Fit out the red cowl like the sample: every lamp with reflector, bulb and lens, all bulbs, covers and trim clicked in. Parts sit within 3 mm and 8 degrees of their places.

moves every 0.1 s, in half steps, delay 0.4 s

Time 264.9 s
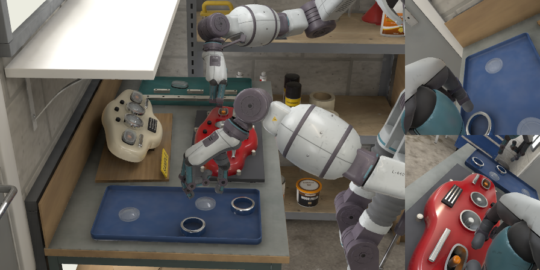C528 R509706691500600500494500400019t524531634i526586636m509555591e601663776 L497702558500600499596500528033t521479653i522406655m508446593e623679518

Ri499500501
Rt501496507i498507509
Rt500482517i497521518
Rt498468518i497533515
Rt498466510i499529507
Rt498478501i500514500
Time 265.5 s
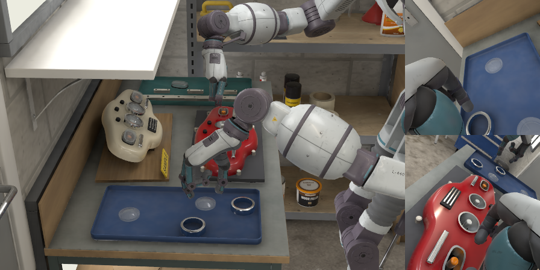C528 R509706691500600500494500400024t524527634i525589635m509554592e601663776 L497702558500600499596500528033t521479653i522406655m508446593e623679518

Ri501506499
Rt499496499
Ri500502500
Rt500504501i500495501
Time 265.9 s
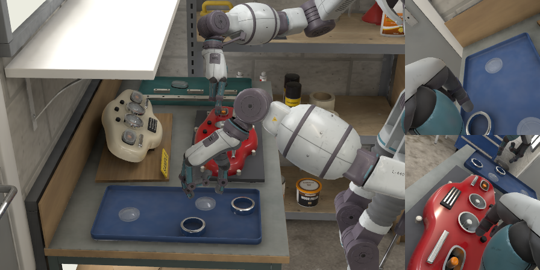C528 R509706691500600500494500400072t523496653i521623654m509554592e601663776 L497702558500600499596500528033t521479653i522406655m508446593e623679518

R501500510500504500500t500510502i499488502
R500498524500512500500t500513501i500487501
R501494544500522500500t500512500i500488500
R504492560500530500500t500510500i500490500
